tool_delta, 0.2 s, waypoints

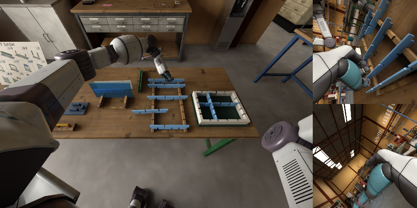R 645 -147 73, 89 -15 42, 37 -30 -88, 119, tips 21 -14 152, 30 130 154, 6 130 155. L 97 569 638, 61 78 10, -17 1 99, 22, tips 22 -37 153, 33 -79 155, 10 -79 154. Base. Head 24 55. Camera 1427, 0 82 57, 100 0 0

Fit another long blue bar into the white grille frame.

R500500500 L518528493508501512499t500500500i500500500 B500500500
